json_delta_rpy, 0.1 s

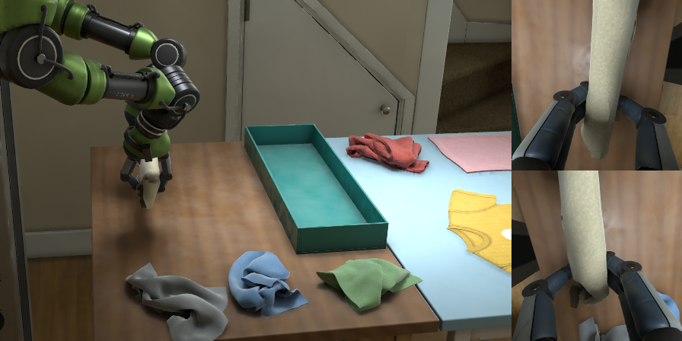R 222 -34 99, 15 24 -96, 99 -5 14, 9, tips 0 -29 144, 12 -1 146, -12 -6 143. L 228 109 99, 14 -25 -96, -99 5 -15, 0, tips 0 21 143, 12 3 145, -12 7 143. Base. Camera 127 -1543 788, 18 90 -39, 98 -18 4

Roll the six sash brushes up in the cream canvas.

{"right": {"grip": 0.00}}
